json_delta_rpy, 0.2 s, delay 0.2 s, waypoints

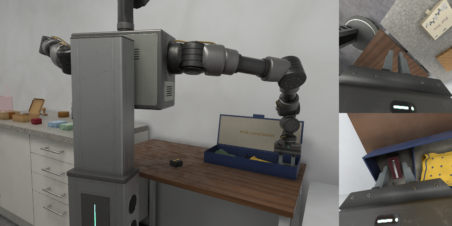R 398 -651 33, 0 0 -100, 27 96 0, 37. L 410 370 253, 0 0 -100, 96 26 0, 15. Base. Camera -836 -440 420, 95 28 -12, 28 -96 2

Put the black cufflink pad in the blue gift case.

{"right": {"position": {"x": 0.2, "y": 0.0, "z": 1.6}, "rotation": {"roll": 0.0, "pitch": 0.1, "yaw": 0.0}}, "left": {"position": {"x": 0.7, "y": -0.9, "z": -0.2}}}
